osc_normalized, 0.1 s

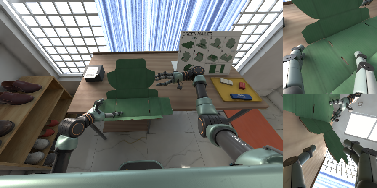R 589 -124 872, -2 98 -21, -27 19 94, 72, tips 0 -45 145, 12 44 147, -12 44 147. L 454 169 799, 71 -42 -56, -54 -84 -6, 126, tips 0 76 145, 12 -74 147, -12 -74 147. Base. Head -2 52. Camera 126 -4 1340, 62 -2 -79, -3 -100 0

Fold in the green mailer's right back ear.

[-0.039, -0.028, -0.027, -0.040, 0.127, 0.000, -0.14, 0.000, 0.000, 0.000, 0.000, 0.000, 0.000, 0.000, 0.000, 0.000, 0.000, 0.000, 0.000, 0.000, 0.000, 0.000, -0.86, 0.000, -0.006, -0.001, 0.000, 0.000, 0.000, 0.000, 0.000, 0.000, 0.000, 0.000, 0.000, 0.000, 0.000]
